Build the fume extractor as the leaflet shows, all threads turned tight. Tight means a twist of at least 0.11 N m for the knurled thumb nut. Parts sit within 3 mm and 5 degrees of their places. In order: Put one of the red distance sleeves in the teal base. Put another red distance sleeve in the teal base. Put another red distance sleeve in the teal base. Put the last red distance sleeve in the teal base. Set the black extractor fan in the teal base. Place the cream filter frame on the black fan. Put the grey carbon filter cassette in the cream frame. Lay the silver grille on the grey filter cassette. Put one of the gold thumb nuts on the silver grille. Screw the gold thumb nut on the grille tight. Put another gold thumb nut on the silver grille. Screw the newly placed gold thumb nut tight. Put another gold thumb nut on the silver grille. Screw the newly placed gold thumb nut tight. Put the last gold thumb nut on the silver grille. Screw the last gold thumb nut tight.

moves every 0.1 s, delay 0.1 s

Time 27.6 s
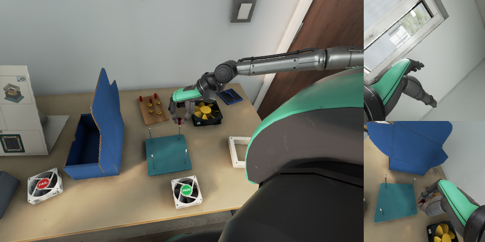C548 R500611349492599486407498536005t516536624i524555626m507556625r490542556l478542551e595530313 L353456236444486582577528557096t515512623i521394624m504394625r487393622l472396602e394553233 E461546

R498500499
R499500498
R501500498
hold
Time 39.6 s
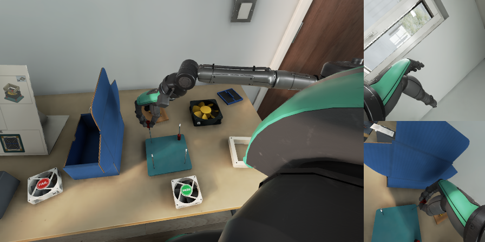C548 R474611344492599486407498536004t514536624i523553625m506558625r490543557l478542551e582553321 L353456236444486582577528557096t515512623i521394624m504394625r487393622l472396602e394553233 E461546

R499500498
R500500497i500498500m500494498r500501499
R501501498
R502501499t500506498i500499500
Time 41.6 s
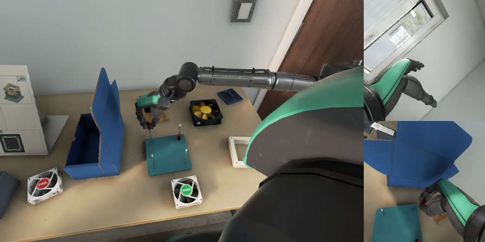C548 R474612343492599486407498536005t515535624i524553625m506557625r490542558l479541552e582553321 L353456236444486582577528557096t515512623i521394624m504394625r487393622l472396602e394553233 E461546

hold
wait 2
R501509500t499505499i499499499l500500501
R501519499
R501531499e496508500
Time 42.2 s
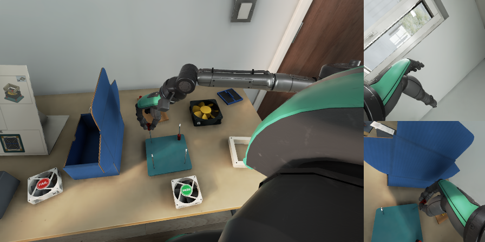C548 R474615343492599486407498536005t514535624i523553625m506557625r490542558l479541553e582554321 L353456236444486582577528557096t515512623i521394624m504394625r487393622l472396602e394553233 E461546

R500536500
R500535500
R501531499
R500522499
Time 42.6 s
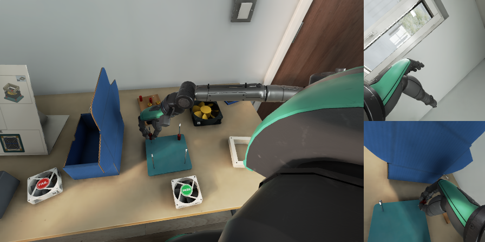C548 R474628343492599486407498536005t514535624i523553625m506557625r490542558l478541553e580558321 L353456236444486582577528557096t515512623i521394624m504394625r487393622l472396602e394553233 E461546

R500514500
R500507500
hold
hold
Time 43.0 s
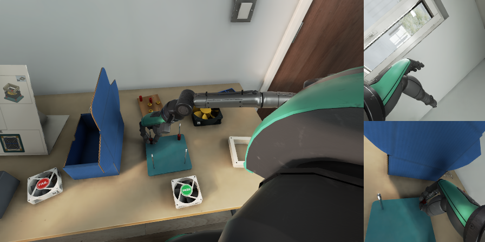C548 R474634343492599486407497536005t514535624i523553625m506557625r490542558l478541553e578561320 L353456236444486582577528557096t515512623i521394624m504394625r487393622l472396602e394553233 E461546

Rt499504499m500497499
Rt500501500i500499500m500499500
Rt500499500i500501500m500501500
Rt500499500i500502500m500501500
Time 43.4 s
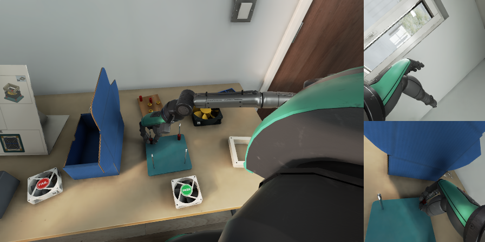C548 R474634343492599486407497536006t514534625i523553625m506557626r490542558l478541553e579561320 L353456236444486582577528557096t515512623i521394624m504394625r487393622l472396602e394553233 E461546

Rt500498500i500503500m500502500
Rt500498500i500503500m500503500
Rt500495500i500507500m500506500r500500501l500500501
R500499500t501495500i500509501m500506500r500499504l500499503
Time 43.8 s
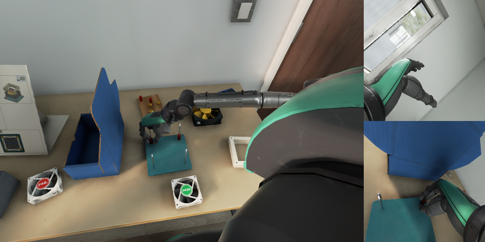C548 R474634343492599486407498536011t514532625i523556625m506560626r490542558l478541553e579561320 L353456236444486582577528557096t515512623i521394624m504394625r487393622l472396602e394553233 E461546

Rr500499505l500499504
Rr500499505l501499504
Ri501502500r500499503
Rr500500502l500500502
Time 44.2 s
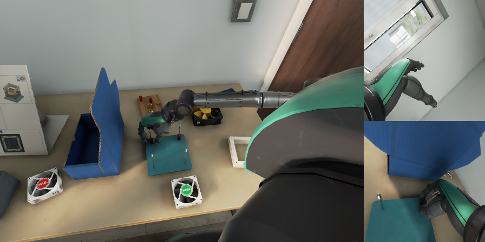C548 R474634343492599486407498536022t515528625i523565626m506566626r490541564l479539558e579561320 L353456236444486582577528557096t515512623i521394624m504394625r487393622l472396602e394553233 E461546

Rm501500500r500500502l500500501
Rr500500501l500500501
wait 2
R500498500
R500490504500501500500
R500482510500503500500
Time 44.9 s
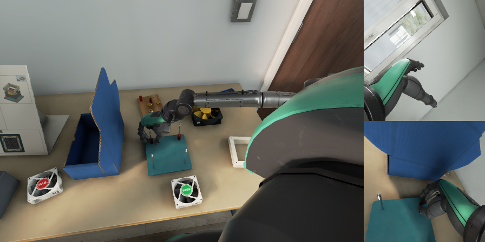C548 R474633343492599486407498537023t515527625i524566625m507566626r490541566l479539559e579561320 L353456236444486582577528557096t515512623i521394624m504394625r487393622l472396602e394553233 E461546

R496483526499509500500
R490490541498515501500
R486495550497519502500
R486496553497520502500
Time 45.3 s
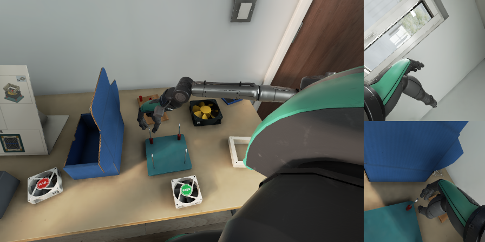C548 R472628355489598485413498550023t515527625i524566625m507566626r490541566l479539559e576561322 L353456236444485582577528557096t515512623i521394624m504394625r487393622l472396602e394553233 E461546

R486496554498520502500
R486496554498521502500
R486496554498521502500
R487497553498521501500e463505509
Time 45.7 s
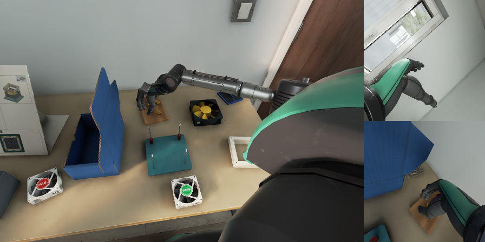C548 R466626377482597485431499573023t515527625i524566625m507566626r490541566l479539559e566566325 L353456236444486582577528557096t515512623i521394624m504394625r487393622l472396602e394553233 E461546

R487497552498520501500
R487497548499519501500
R489498537499515501500
R493498527500510501500
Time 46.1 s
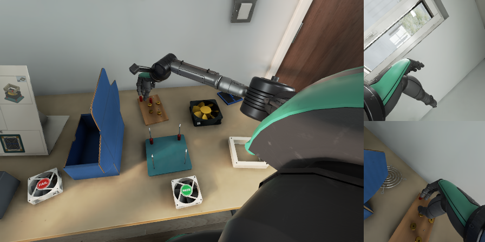C548 R460625398477596487453501588023t515527625i524566625m507566626r490541566l479539559e550568328 L353457236444486582577528557096t515512623i521394624m504394625r487393622l472396602e394553233 E461546

R497498514500506500500
R499499505501502500500
hold
hold
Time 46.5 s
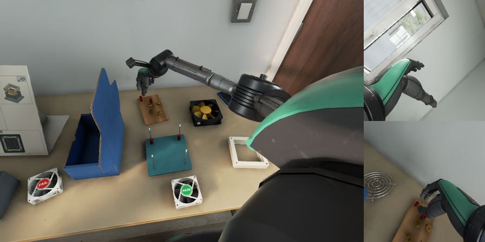C548 R459625403475596488459501591023t515527625i524566625m507566626r490541566l479539559e542568329 L353457236444486582577528557096t515512623i521394624m504394625r487393622l472396602e394553233 E461546

hold
R497509499
R495518498
R493523498
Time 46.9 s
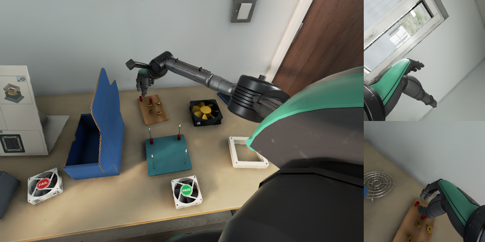C548 R458627403475596488459501591023t515527625i524566625m507566626r490541566l479539559e542568329 L353457236444485582577528557096t515512623i521394624m504394625r487393622l472396602e394553233 E461546

R494520499
R496512499500501501500
R499504499
hold
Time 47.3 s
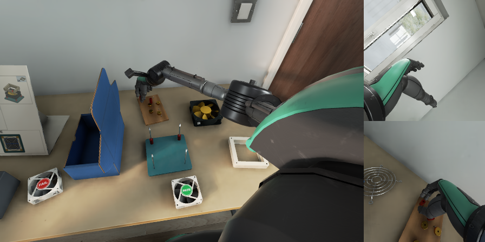C548 R456634402474596488460500592023t515527625i524566625m507566626r490541566l479539559e538571327 L353457236444486582577528557096t515512623i521394624m504394625r487393622l472396602e394553233 E461546

hold
hold
hold
R500500499t500506500i500495500m500494500
R501499499
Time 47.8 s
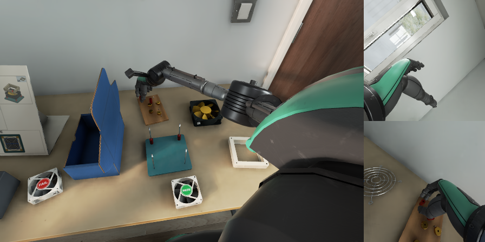C548 R456634402474596489460500592023t515528625i524565626m507565626r490541566l479539559e538571327 L353457236444486582577528557096t515512623i521394624m504394625r487393622l472396602e394553233 E461546

R501499499t500506500i500494500m500494500
Rt500506500i500494500m500494500
Rt500505500i500494500m500494500
Rt500502500i500494500m500498500
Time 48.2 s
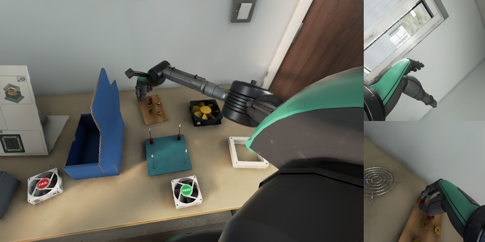C548 R456634402474596489460500592008t515535625i524558626m507558626r490541566l479539559e538571327 L353457236444486582577528557096t515512623i521394624m504394625r487393622l472396602e394553233 E461546

Rt500503499i499498500m499497499
Rt500508498i499498499m499496498r500500499l500500499
Rt501511496i499497498m499495497r500500497l501500497
Rt501509497m500496498
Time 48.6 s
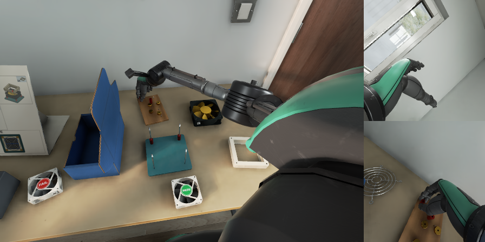C548 R456634402474596489460500592006t515535625i524556626m506556626r490541565l478539559e538571327 L353457236444486582577528557096t515512623i521394624m504394625r487393622l472396602e394553233 E461546

Rr500500497l501500497
Rt500507498r500500497
Rl500500498
hold
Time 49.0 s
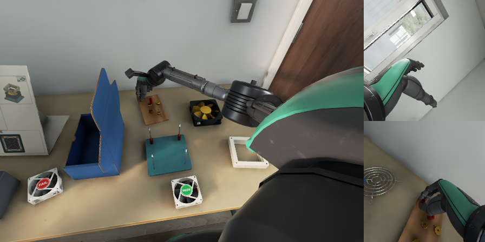C548 R456634402474596489460500592005t516536624i524556626m506556626r490540561l479539555e538571327 L353457236444486582577528557096t515512623i521394624m504394625r487393622l472396602e394553233 E461546

R500498500r500501498l500501499
R500489500
R501479498500499500500
R507475489501493500500
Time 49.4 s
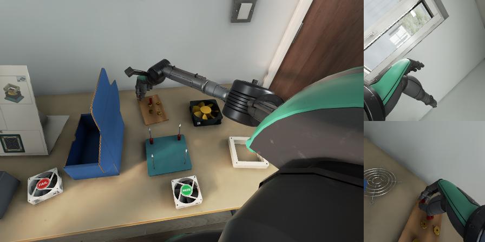C548 R456631402474596489460500592005t516536625i524556625m506556626r491541559l479540554e539570327 L353457236444486582577528557096t515512623i521394624m504394625r487393622l472396602e394553233 E461546

R515478478501487500500
R522484466501480499500t499508498m500495498r499501499l500501499e546492499
R525487459502476499500i499496499r499501498e549488496
R528489455502474500500t500510497i499495498l500501498
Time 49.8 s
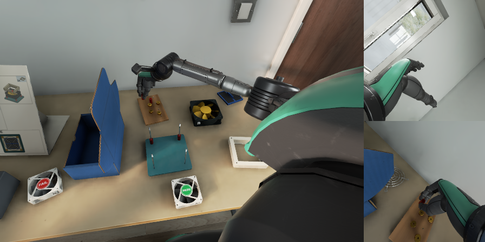C548 R463623392478597486442499581005t515536625i524556625m507556626r490542559l479541553e552568328 L353456236444485582577528557096t515512623i521394624m504394625r487393622l472396602e394553233 E461546

R528488455502474500500m499494497r500501498
R528489455501473500500
R527489455501473500500l500500499
R528489455501473500500
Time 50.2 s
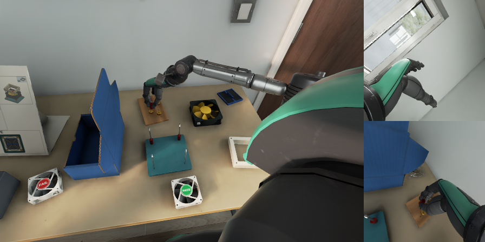C548 R474619373484597482417496555004t515536625i524555625m506556626r490543557l478542552e571562324 L353457236444485582577528557096t515512623i521394624m504394625r487393622l472396602e394554233 E461546

R528489454502474499500
R528488454502474499500
R527488454501473499500
R527489455501473499500
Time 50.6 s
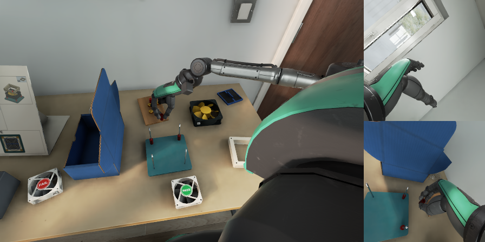C548 R486614354492598482402496522004t515536625i524555625m506556626r490543557l478542551e584553320 L353457236444485582577528557096t515512623i521394624m504394625r487393622l472396602e394554233 E461546

R527489455501473500500
R528489454501473500500
R528489455502474500500
R525490459502476499500
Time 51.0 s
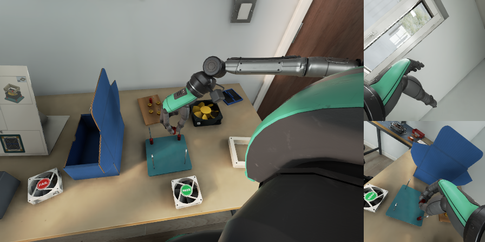C548 R497610336499599483401496484004t515536625i524555625m506556626r490543557l478542551e592540316 L353457236444485582577528557096t515512623i521394624m504394625r487393622l472396602e394554233 E461546

R522492464501480499500
R515500477500486499500
R508507489499493500500
R502508496499497500500
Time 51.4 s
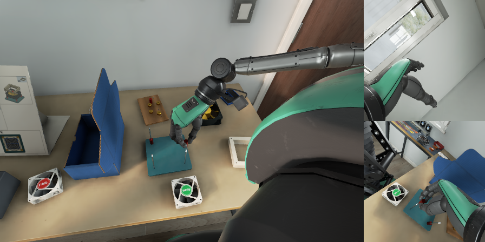C548 R505608324504599486408497460004t515536625i524555625m506556626r490543557l478542551e595529313 L353457236444485582577527557096t515512623i521394624m504394625r487393622l472396602e394554233 E461546

R501503499
hold
hold
hold
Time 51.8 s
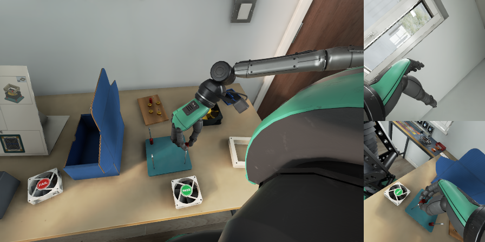C548 R505609323504599485409497459004t515536625i524555625m506556626r490543557l478542551e595529313 L353457236444486582577528557096t515512623i521394624m504394625r487393622l472396602e394554233 E461546

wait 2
R500501500
hold
R500502500
R500502501t499509497m500495498r500501499
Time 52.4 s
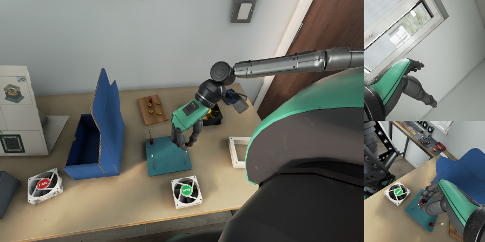C548 R505610323504599485409497459004t515536625i524555625m506556626r490543557l478542551e595530313 L353457236444486582577528557096t515512623i521394624m504394625r487393622l472396602e394554233 E461546

hold
R499500499
R499500498
R499500498
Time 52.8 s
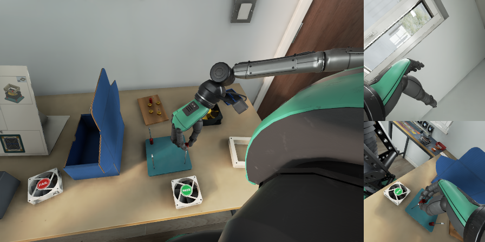C548 R505610323504599485409497459004t514536624i524555625m506556626r490544556l478542551e594530313 L353457236444486582577528557096t515512623i521394624m504394625r487393622l472396602e394554233 E461546

R501500498
R502500499
R502500500
R502500502
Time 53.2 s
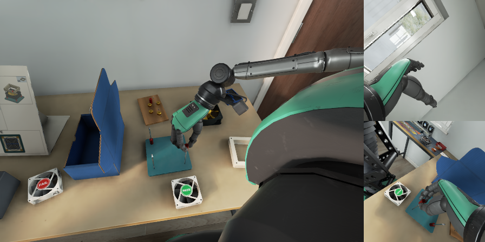C548 R505610322504599485409497459004t514536624i524555625m506556626r490544556l478542551e595530313 L353457236444486582577528557096t515512623i521394624m504394625r487393622l472396602e394554233 E461546

R500501502
R499501502
R498500501
R498500499
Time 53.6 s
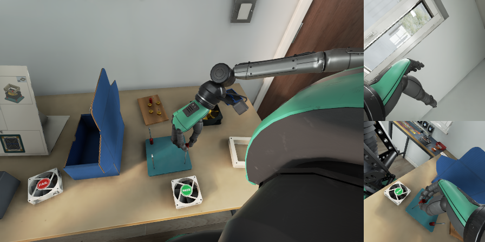C548 R506611323504599485409497459004t514536624i524555625m506556626r490544556l478542551e595530313 L353457236444486582577528557096t515512623i521394624m504394625r487393622l472396602e394554233 E461546

hold
R500500498
R501500498
R502500498
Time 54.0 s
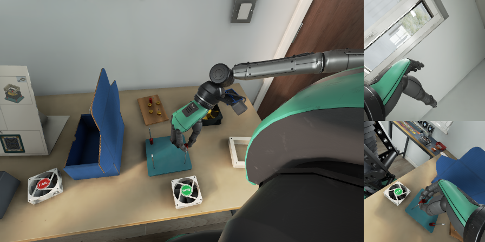C548 R505611323504599485409497459004t514536624i524555625m506556626r490544556l478542551e594531314 L353457236444486582577528557096t515512623i521394624m504394625r487393622l472396602e394554233 E461546

R501501500t501509497m500494497
R500501501
R500502501
hold
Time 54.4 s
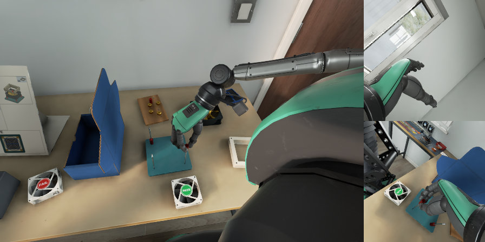C548 R505611323504599485409497459004t514536624i524555625m506556626r490544556l478542551e595530313 L353457236444486582577528557096t515512623i521394624m504394625r487393622l472396602e394554233 E461546

R500501500
hold
hold
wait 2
R500509500
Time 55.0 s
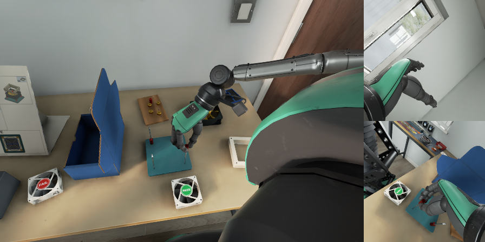C548 R505612323504599485409497459004t514536624i524555625m506556626r490544556l478542551e594531314 L353457236444486582577528557096t515512623i521394624m504394625r487393622l472396602e394554233 E461546

R500520501
R501530500
R501536500
R500536500t502510498i498496499
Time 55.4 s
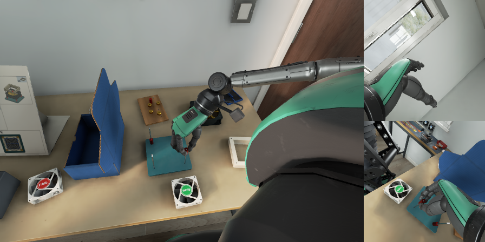C548 R505619323504599485409497459004t514536624i524555625m506556626r490544556l478542551e594536315 L353457236444486582577528557096t515512623i521394624m504394625r487393622l472396602e394554233 E461546

R500531500
R500522500
R500513499
R501506499
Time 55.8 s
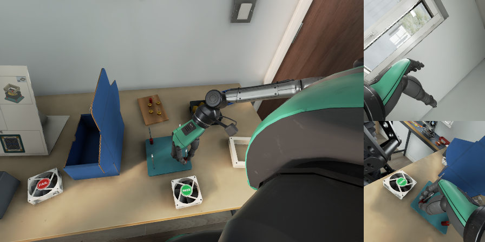C548 R505632323504599484409497459005t516537625i523556626m506556626r490544556l478542551e592545315 L353457236444486582577528557096t515512623i521394624m504394625r487393622l472396602e394554233 E461546

R501502500t500508497m500495498
Rt500507497i499496498r500499501l501500501
hold
Rt500505499i500497499m500497499
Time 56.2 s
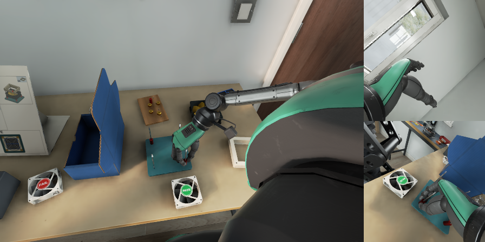C548 R506633323503599485409497459005t515536625i523556626m506557626r490543556l478542551e592546315 L353457236444486582577528557096t515512623i521394624m504394625r487393622l472396602e394554233 E461546

Rt500502500i500499500m500499500l499500500
R500499500t500500501i500501500m500501500r500501499
Rt500499500m500501500l500500499
Rt500498500i499502500m500502500
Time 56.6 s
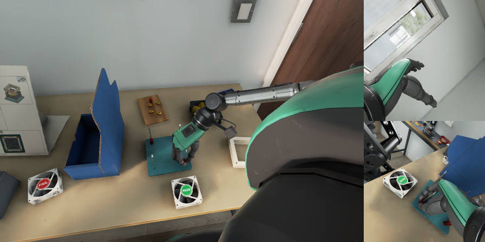C548 R506633323504599485409497459007t515535625i524557626m507557626r490543557l477542552e591546315 L353457236444486582577528557096t515512623i521394624m504394625r487393622l472396602e394554233 E461546

Rt500497499i500502500m500502499
Rt500495499i500506500m500506499r500499501l500500501
Rt500493500i500507500m500507500r500499502
Rt500495500m500506500r500497504l501498505
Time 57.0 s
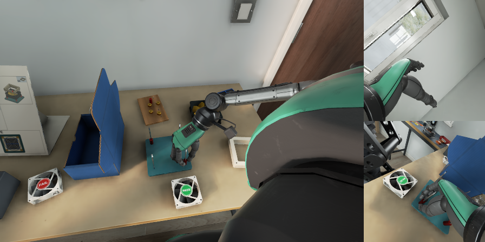C548 R505633323504599485409497459013t515532625i524560625m507561625r490543556l478542551e591546315 L353457236444486582577528557096t515512623i521394624m504394625r487393622l472396602e394554233 E461546

Rm500502500r500498507l501499503
Rl501499505
Rr500500504l500499504
Rl500499504
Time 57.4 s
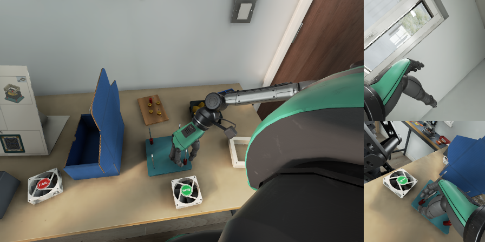C548 R505633323504599485409497459023t515528624i523566626m507566625r490540563l479540556e591546315 L353457236444486582577528557096t515512623i521394624m504394625r487393622l472396602e394554233 E461546

Rr500500502l500500502
hold
hold
R500498500
R499489502500501500500
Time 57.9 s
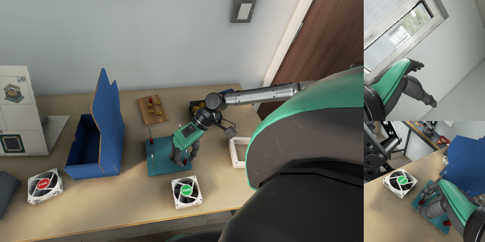C548 R505633323504599485409497459023t515528624i523566626m507566625r490540566l478539559e591546315 L353457236444486582577528557096t515512623i521394624m504394625r487393622l472396602e394554233 E461546

R498477505500503500500
R496466513500511500500
R492460521501519500500
R488460530500525499500
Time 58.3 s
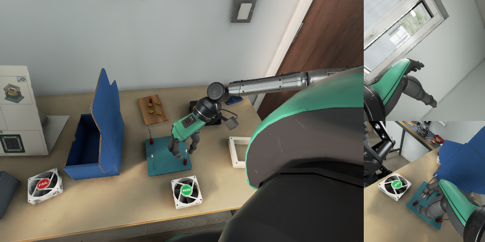C548 R504623327502599485405497469023t515528624i523566626m507566625r490540566l478539559e593540315 L353457236444485582577528557096t515512623i521394624m504394625r487393622l472396602e394554233 E461546

R485464536500526499500
R481476543500525500500
R478489547500523500500
R476498549500520500500
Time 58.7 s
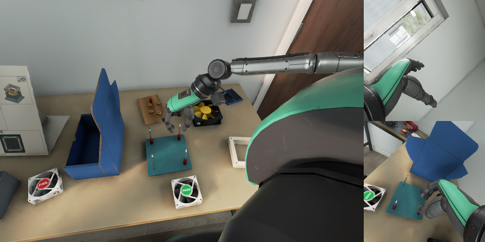C548 R497611342498599485400499504023t515528624i523566626m507566625r490540566l478539559e593535315 L353457236444485582577528557096t515512623i521394624m504394625r487393622l472396602e394554233 E461546

R475502550501519500500e479537513
R475506549501517499500
R475509548501515499500
R476513547501514499500
